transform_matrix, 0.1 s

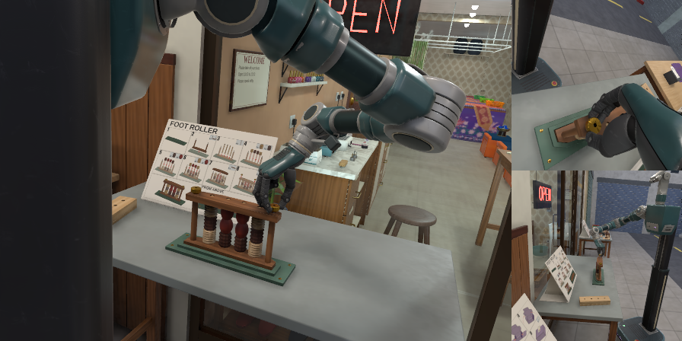R 386 -289 176, 1 -3 -100, -27 96 -4, 19, tips 14 31 124, 24 64 126, 6 65 125, -10 41 58, -21 41 53. Base. Camera -457 -191 504, 96 -5 -28, -3 -100 9
matrix: -0.961 -0.275 0.012 0.386 -0.275 0.961 -0.034 -0.289 -0.002 -0.036 -0.999 0.176; gripper: 0.019; thumb: 0.014 0.031 0.124; index: 0.024 0.064 0.126; middle: 0.006 0.065 0.125; ring: -0.010 0.041 0.058; little: -0.021 0.041 0.053
base: 0.000 0.000 0.000

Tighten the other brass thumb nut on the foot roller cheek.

matrix: -0.993 0.114 0.005 0.385 0.114 0.993 -0.033 -0.291 -0.009 -0.032 -0.999 0.177; gripper: 0.004; thumb: 0.017 0.044 0.121; index: 0.022 0.055 0.124; middle: 0.006 0.058 0.123; ring: -0.010 0.041 0.057; little: -0.021 0.042 0.051
